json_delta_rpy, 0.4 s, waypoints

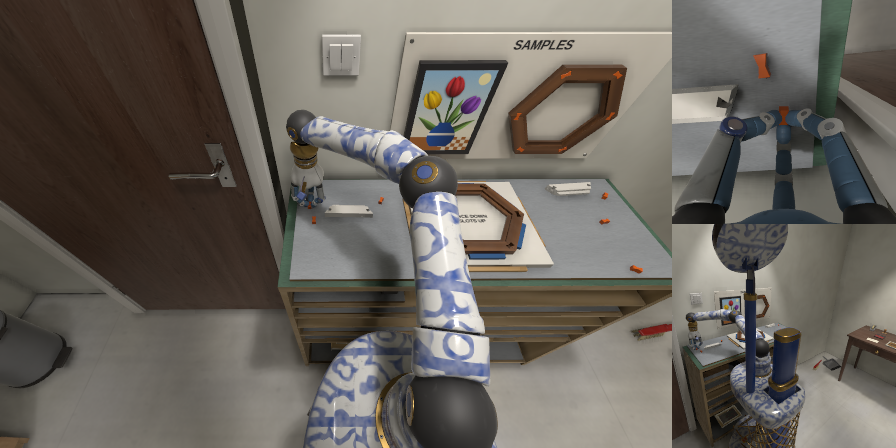R 603 228 29, 0 0 -100, 58 82 0, 5, tips 0 -11 146, 9 5 147, -9 5 146. Base. Head 0 52. Camera 16 151 662, 62 0 -78, 0 -100 0

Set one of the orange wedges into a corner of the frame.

{"arm": {"position": {"x": -3.6, "y": -8.3, "z": 40.0}, "rotation": {"roll": 0.3, "pitch": 0.0, "yaw": 0.7}, "grip": 0.00, "thumb": {"thumb_x": 0.0, "thumb_y": 5.1, "thumb_z": -2.3}, "index": {"index_x": -7.1, "index_y": -5.0, "index_z": -4.0}, "middle": {"middle_x": 7.1, "middle_y": -4.0, "middle_z": -3.3}}, "base": {"forward": 0.0, "left": 0.1, "turn_left": 0.0}, "head": {"pan": -0.2, "tilt": 0.0}}
